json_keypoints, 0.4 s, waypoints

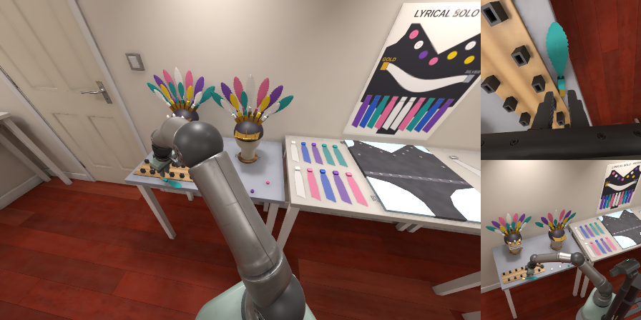R 669 185 66, 25 20 -95, -63 78 0, 19. Base. Head -27 40. Camera 8 111 612, 68 -35 -64, -45 -89 0
{"arm": {"points": [639.2, 161.4, 180.3, 681.0, 169.7, 66.4, 656.7, 200.1, 66.4]}, "base": [0.0, 0.0, 0.000], "head": [-0.472, 0.697]}

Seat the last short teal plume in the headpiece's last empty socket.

{"arm": {"points": [655.5, 174.4, 138.7, 697.3, 183.6, 25.0, 672.7, 213.8, 25.0]}}
